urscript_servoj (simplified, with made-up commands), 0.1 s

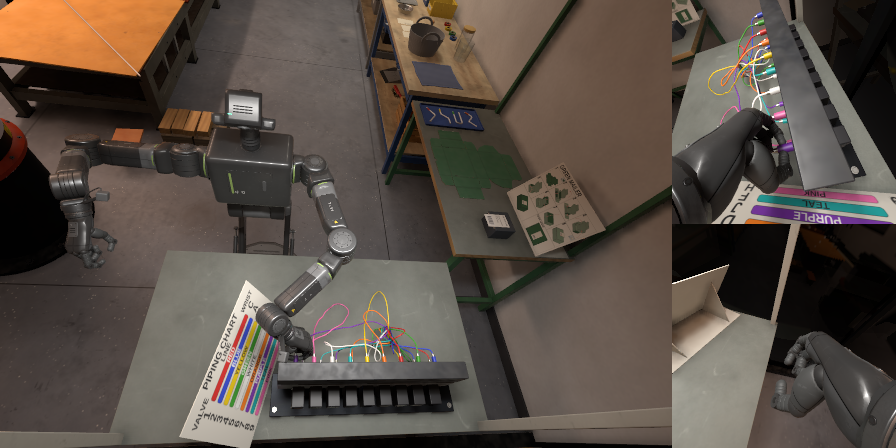R joints 112 95 -86 122 93 -72 46, 372 -372 1164, 7 36 -93, 98 -17 1, 15, tips 17 26 106, 17 68 108, 7 43 74, -10 40 66, -22 39 60. L joints 90 20 -95 65 64 -97 152, 621 191 996, 36 -15 -92, 16 -96 22, 2, tips 16 -35 106, 19 -57 108, 7 -46 63, -10 -43 56, -22 -42 51. Torso joints 341. Base. Camera 820 154 2057, -56 14 -81, 3 99 15
right: servoj([1.9624, 1.6654, -1.5014, 2.1254, 1.6228, -1.2492, 0.7943])
right: rq_move(216)
right: set_thumb([0.017, 0.026, 0.106])
right: set_index([0.017, 0.068, 0.108])
right: set_middle([0.007, 0.043, 0.074])
right: set_ring([-0.010, 0.040, 0.066])
right: set_little([-0.022, 0.039, 0.060])
left: servoj([1.5732, 0.3473, -1.6518, 1.1295, 1.1211, -1.6900, 2.6545])
left: rq_move(251)
left: set_thumb([0.016, -0.035, 0.106])
left: set_index([0.019, -0.057, 0.108])
left: set_middle([0.007, -0.046, 0.063])
left: set_ring([-0.010, -0.043, 0.056])
left: set_little([-0.022, -0.042, 0.051])
set_torso([0.341])
set_base([0.000, 0.000, 0.0000])

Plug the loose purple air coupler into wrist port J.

right: servoj([1.9613, 1.6630, -1.5027, 2.1227, 1.6221, -1.2480, 0.7940])
right: set_index([0.017, 0.069, 0.108])
right: set_middle([0.007, 0.044, 0.073])
right: set_ring([-0.010, 0.041, 0.066])
right: set_little([-0.021, 0.039, 0.060])
left: servoj([1.5741, 0.3381, -1.6511, 1.1029, 1.1181, -1.6810, 2.6393])
left: rq_move(255)
left: set_thumb([0.021, -0.050, 0.098])
left: set_index([0.021, -0.042, 0.099])
left: set_ring([-0.011, -0.042, 0.056])
left: set_little([-0.022, -0.042, 0.050])
set_base([0.000, 0.000, -0.0001])
